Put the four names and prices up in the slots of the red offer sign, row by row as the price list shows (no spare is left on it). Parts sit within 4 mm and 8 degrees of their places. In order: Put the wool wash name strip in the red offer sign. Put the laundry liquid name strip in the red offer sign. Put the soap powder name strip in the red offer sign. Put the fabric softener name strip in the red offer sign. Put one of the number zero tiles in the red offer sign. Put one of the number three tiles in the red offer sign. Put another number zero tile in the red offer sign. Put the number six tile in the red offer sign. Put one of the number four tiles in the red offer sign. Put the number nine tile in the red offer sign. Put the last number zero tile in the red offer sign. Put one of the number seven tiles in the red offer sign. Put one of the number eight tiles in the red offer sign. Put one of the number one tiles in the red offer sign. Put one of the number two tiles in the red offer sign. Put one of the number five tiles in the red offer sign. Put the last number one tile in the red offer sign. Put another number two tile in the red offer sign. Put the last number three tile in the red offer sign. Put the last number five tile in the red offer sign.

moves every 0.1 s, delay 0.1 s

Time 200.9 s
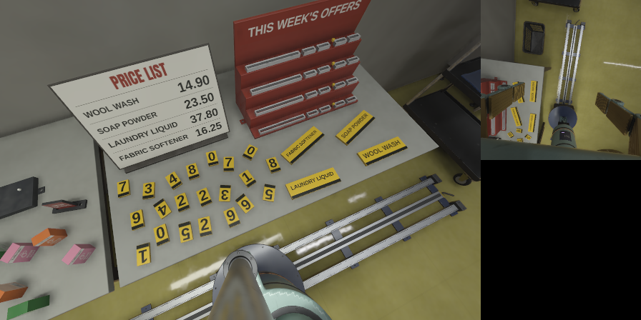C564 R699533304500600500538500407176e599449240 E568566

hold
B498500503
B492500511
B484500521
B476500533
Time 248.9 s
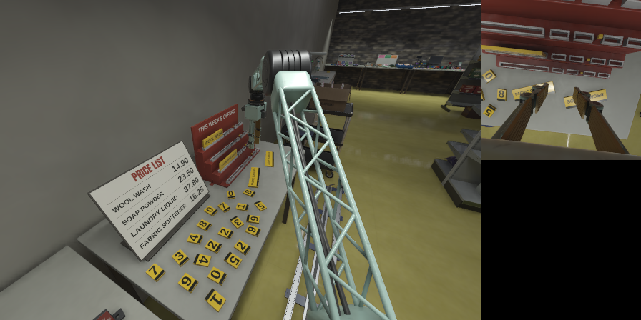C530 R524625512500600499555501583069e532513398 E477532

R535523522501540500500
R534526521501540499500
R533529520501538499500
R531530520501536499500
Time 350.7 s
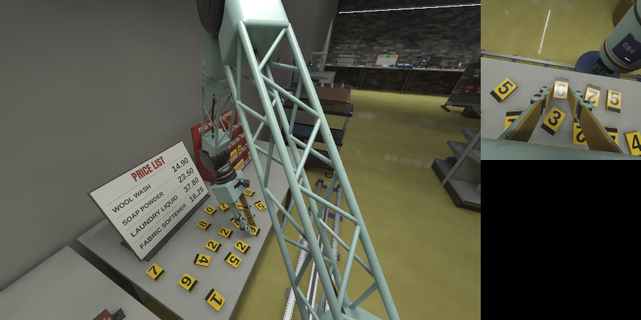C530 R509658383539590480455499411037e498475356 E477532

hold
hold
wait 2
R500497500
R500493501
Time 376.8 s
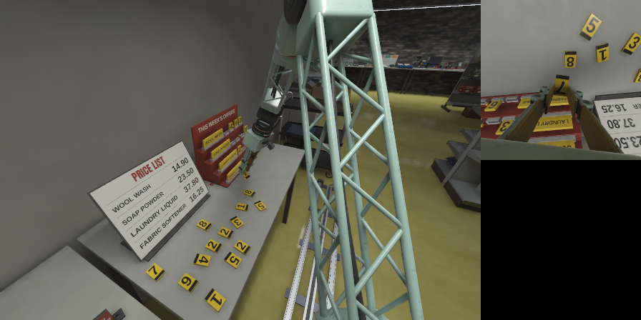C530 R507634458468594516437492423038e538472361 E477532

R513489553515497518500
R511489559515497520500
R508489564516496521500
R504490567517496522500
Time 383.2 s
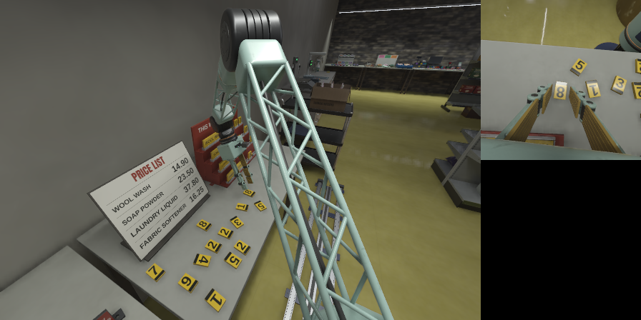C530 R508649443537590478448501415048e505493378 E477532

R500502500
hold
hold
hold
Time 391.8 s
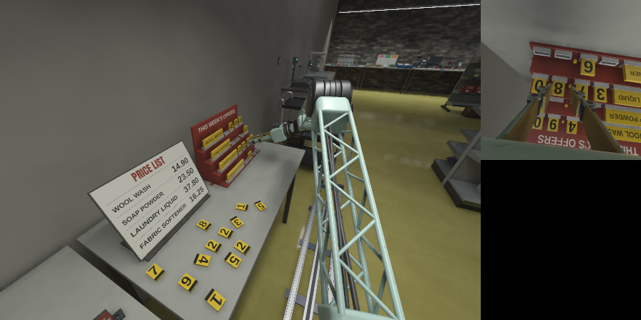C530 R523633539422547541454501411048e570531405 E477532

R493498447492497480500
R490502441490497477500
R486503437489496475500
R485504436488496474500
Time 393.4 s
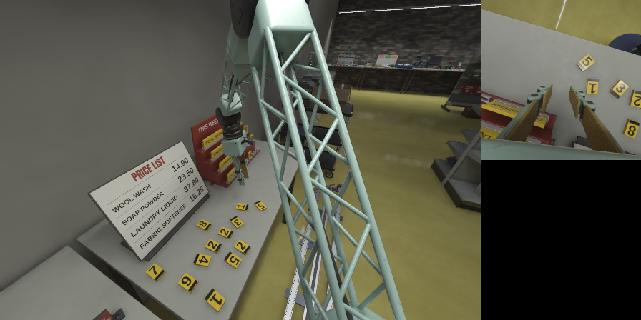C530 R503641441524597497470504405048e509477363 E477532

R488511452491499480500
R491512463492499484500
R494512474494499489500
R496511486496500494500
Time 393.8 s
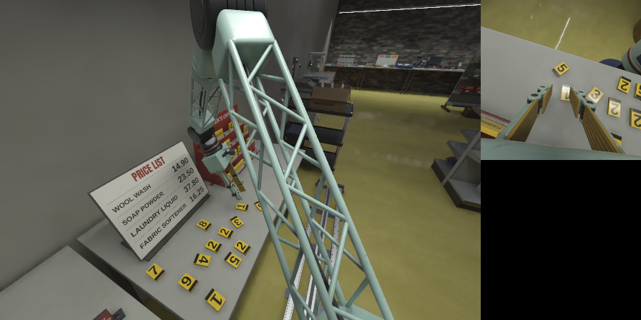C530 R499645421549586488473502404048e492483362 E477532

R498509493497501497500
R499506498
R499504500
hold
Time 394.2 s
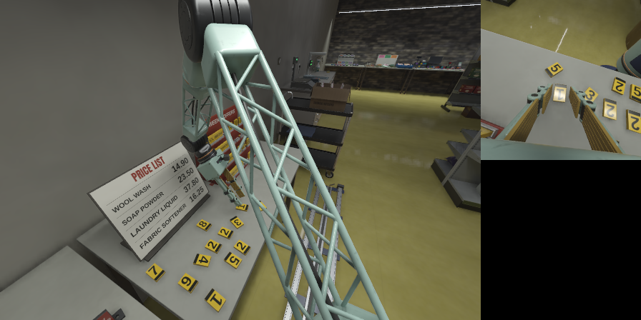C530 R498649417554583485473500404048e487487364 E477532

R500501500
hold
hold
R500503500
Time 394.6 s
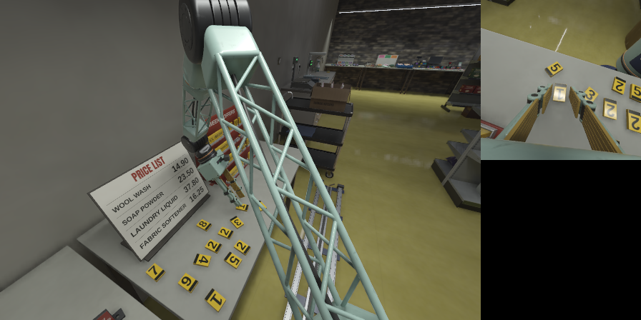C530 R498650417554583485473500404048e487488365 E477532

R500507500
R500512501
R499515501
R499515501
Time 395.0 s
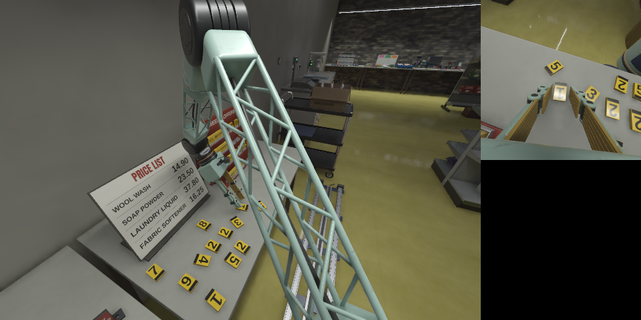C530 R498653417554583485473500404048e486489366 E477532

R499514500
R500509500501500501500
R500505500
hold
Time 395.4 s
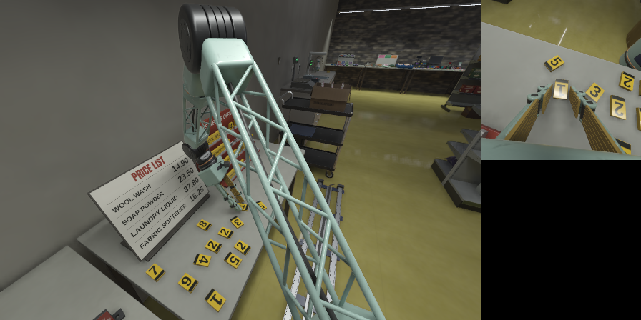C530 R497658417554583485473500404048e484493369 E477532

hold
hold
R500500500500500500489
hold
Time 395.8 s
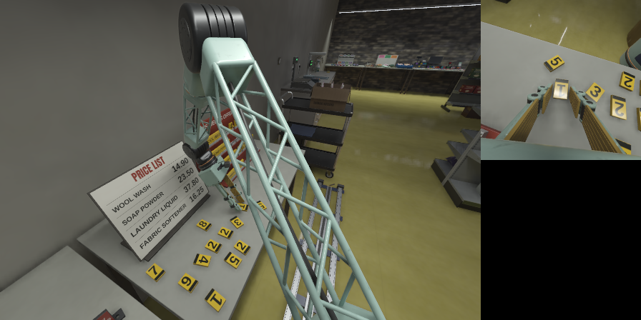C530 R497658417554583485473500404048e485492369 E477532

hold
hold
hold
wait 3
R500497500
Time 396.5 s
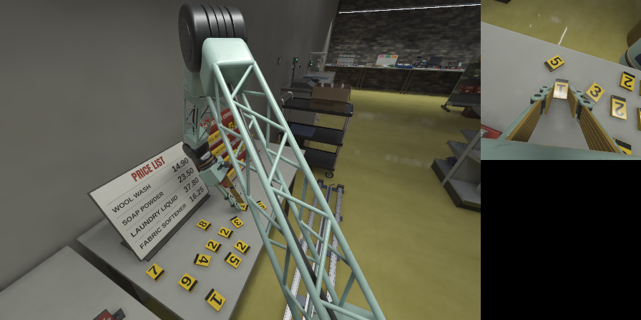C530 R497658417554583485473500404038e485492369 E477532

R500494500
R502489502500500501500
R504484505501500503500
R509478510502500506500
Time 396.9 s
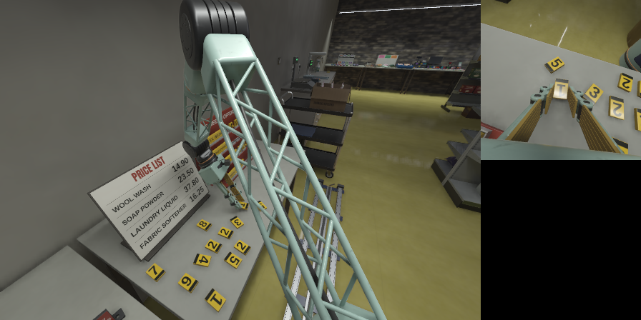C530 R498655418553584485473500404038e486491368 E477532

R512474515504501509500
R517473523505502513500
R520474529506502517500
R522475534507502519500
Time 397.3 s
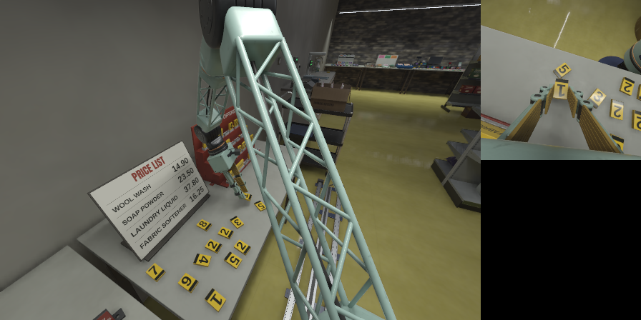C530 R502646424543590489472502404038e497481363 E477532

R522477537508502521500
R521479541509503522500
R520481545510503523500
R516485547510502523500
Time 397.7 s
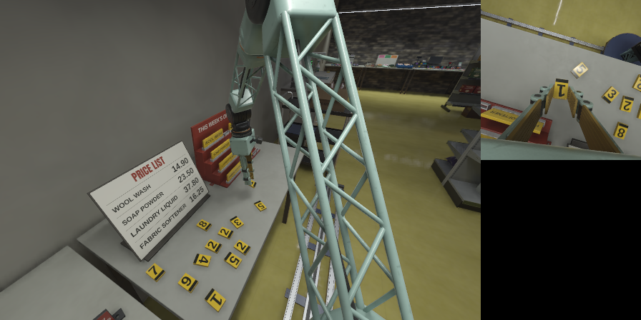C530 R512635441512599499467503406038e518471358 E477532

R515488546510502523500
R512493547510503522500
R509495547510503522500
R505499547509502522500
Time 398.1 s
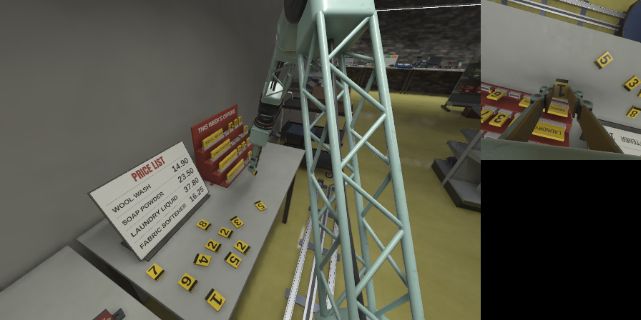C530 R518631460481598511463504407038e536471360 E477532

R503501548510502522500
R501504550510503522500
R498507553510503523500
R496511557511503525500
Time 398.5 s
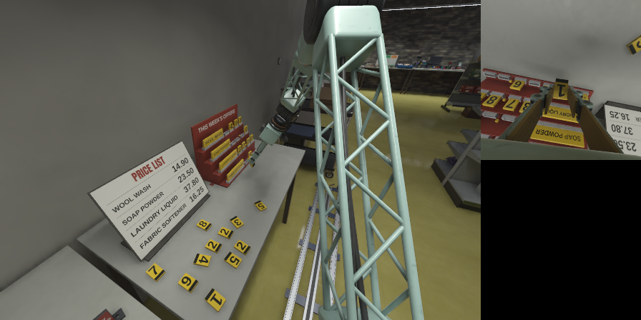C530 R519631480455586522459502409038e549479370 E477532

R493515557511503525500
R492517553511503523500
R491518544509503519500
R492519533508503515500
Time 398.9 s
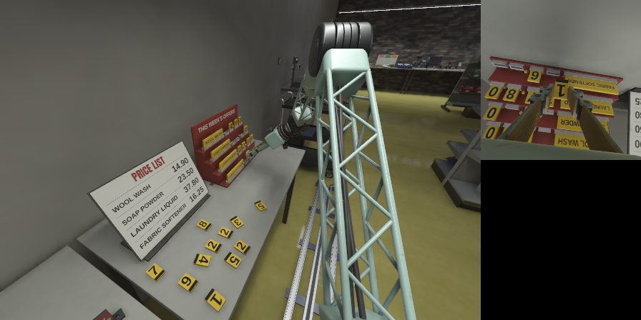C530 R517637502433566533456500410038e560498386 E477532

R493516521506503510500
R495514510504502506500
R497509504
R499507501
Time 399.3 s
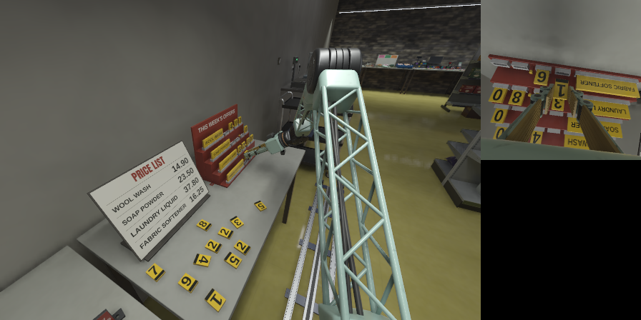C530 R515643510426556538455500411038e564511395 E477532

R499504500
hold
hold
hold
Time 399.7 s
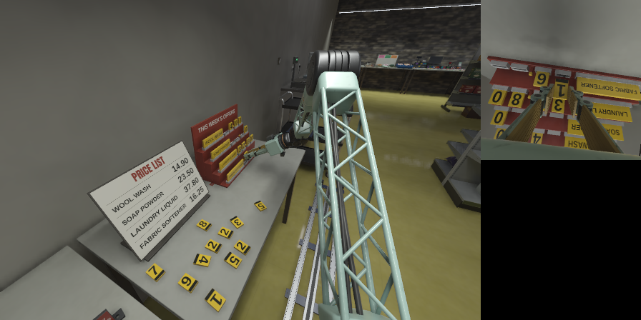C530 R515644510426555539454500411038e564512396 E477532

R500501499
R500503499
R500506500
R500508500
R500509500
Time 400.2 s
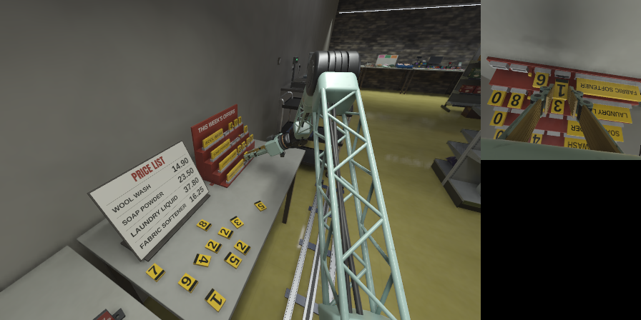C530 R515645510426555539454500411038e564513397 E477532

R500509500
R500509500
R500511500
R499508500
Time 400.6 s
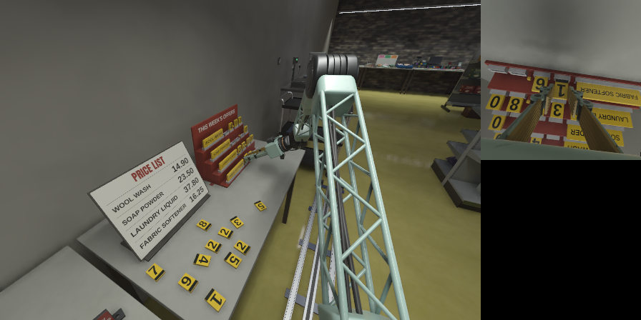C530 R515649510426555539454501411038e565515398 E477532

R500504500
R500502500
hold
hold
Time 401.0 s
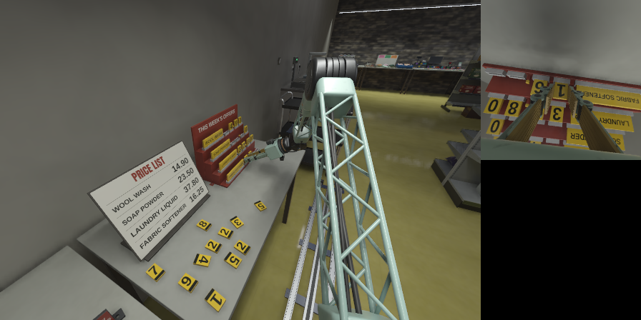C530 R515651510426555539454500411038e565516399 E477532

R500502500500500499510
hold
hold
hold
hold
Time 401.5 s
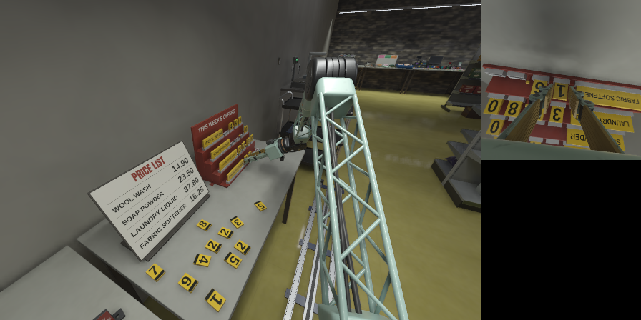C530 R515651510426555539454500411048e565517399 E477532

hold
R501499499
R502497499
R505494497
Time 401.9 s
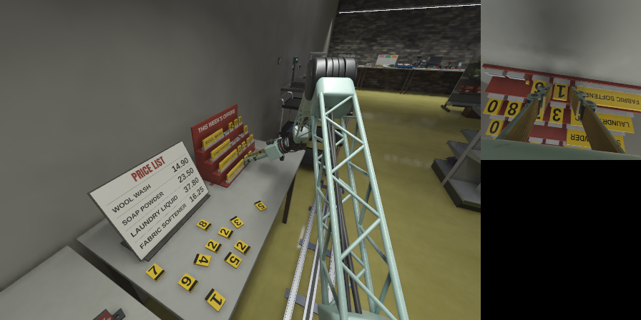C530 R515651509426556539454501411048e565516399 E477532

R508491493499500500500
R509488486498500498500
R506487478497500495500
R500487467496499491500
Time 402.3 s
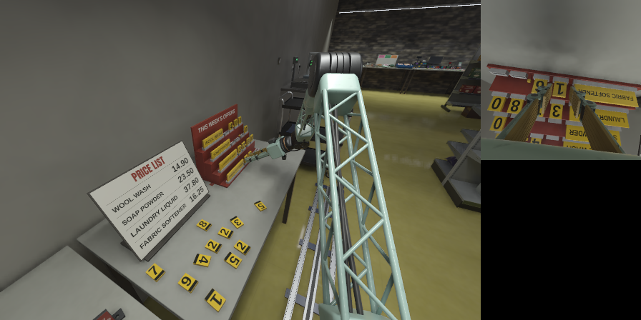C530 R518648506427557538454500411048e566512396 E477532

R494491455494499488500
R487494446492499484500
R483496440490499482500
R480497437489498480500
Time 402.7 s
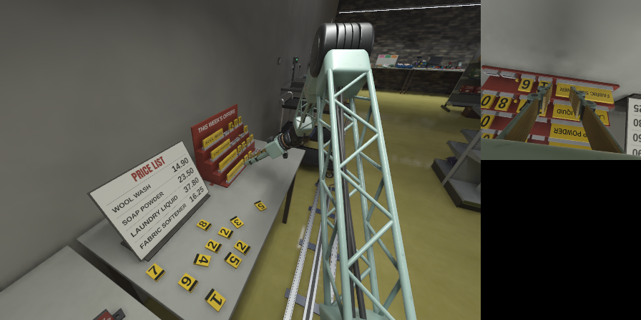C530 R516644489436569535453501412048e559496385 E477532

R479499436488498479500
R479499438489498480500
R480500442489498481500
R482500444489498482500
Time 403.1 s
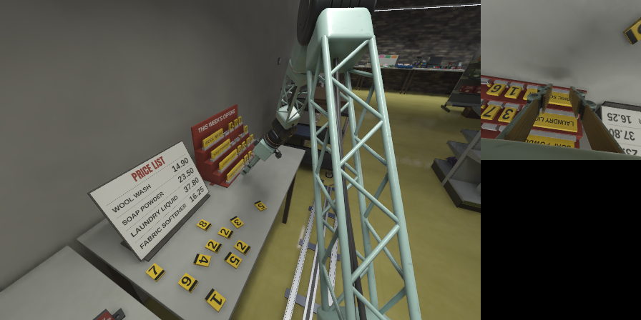C530 R508643464457587525454502411048e544478369 E477532

R481501446489498482500
R482500446490498483500
R481500446490499483500
R481501445490499483500
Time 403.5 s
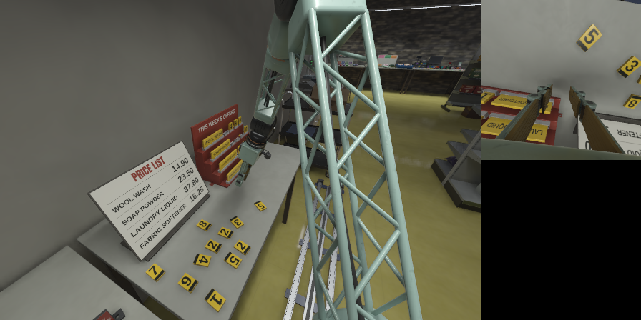C530 R501643441478597513456502410048e530469357 E477532

R481501444489499482500
R480502440489499481500
R480502438489499480500
R479502437489499480500
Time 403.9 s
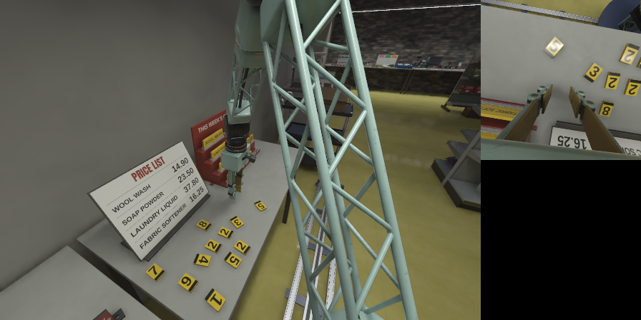C530 R493644418501600501457502410048e514465348 E477532

R480503440489499480500
R481504443489499482500
R484506450490500484500
R488508460492500488500
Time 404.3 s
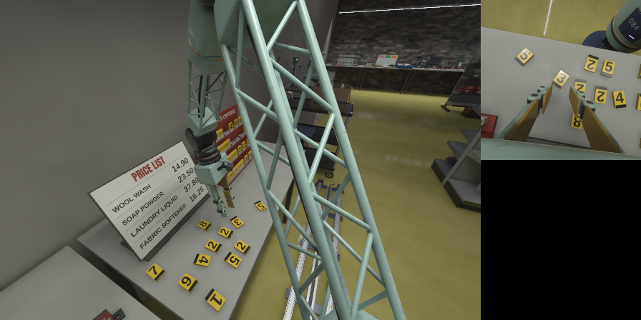C530 R485645393527596490458502409048e496467343 E477532

R490510473494500492500
R495509485495500495500
R498508494
R499506498
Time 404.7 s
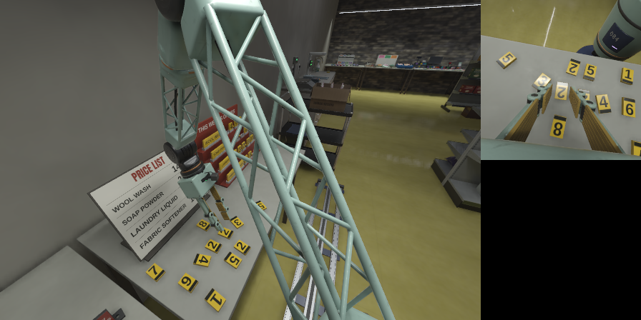C530 R481648381540590483459501409048e484472343 E477532

hold
R499502500
hold
R500500500
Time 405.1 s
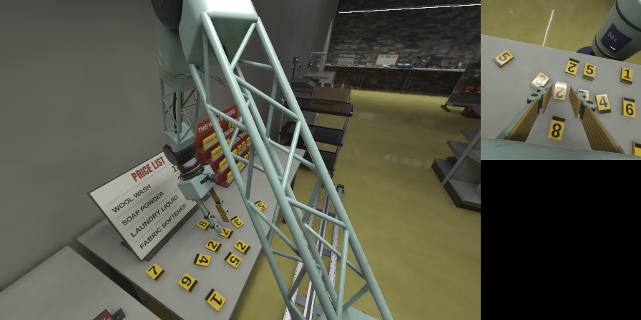C530 R480650380540590482459500409048e483474345 E477532

hold
R500501500
R500505500500501500500
R500509500
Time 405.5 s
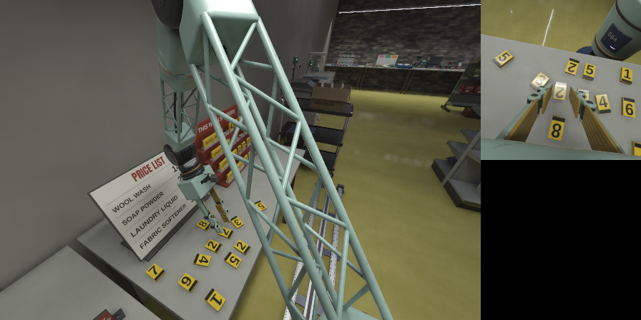C530 R480650380540590482459500409048e483474345 E477532

R500514501500501500500
R500515500500501500500
R500515500
R499511500
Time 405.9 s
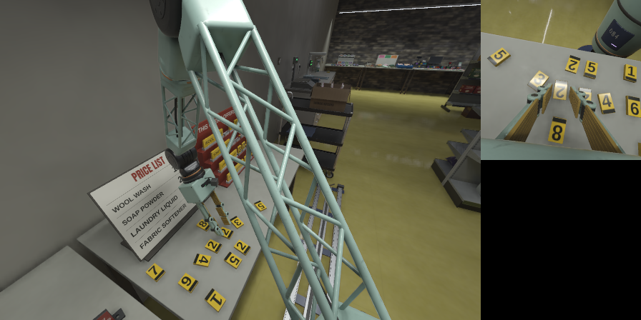C530 R480655380540590481457500410048e481477348 E477532

R499506500
R500502500
hold
hold
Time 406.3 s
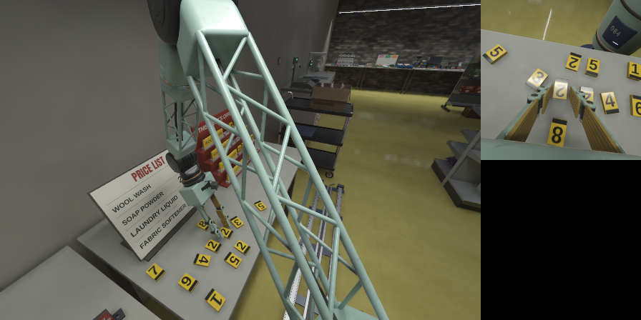C530 R480658380540590481457500410048e480479350 E477532

R500500500
R500500500501500500489
hold
R500500500
hold
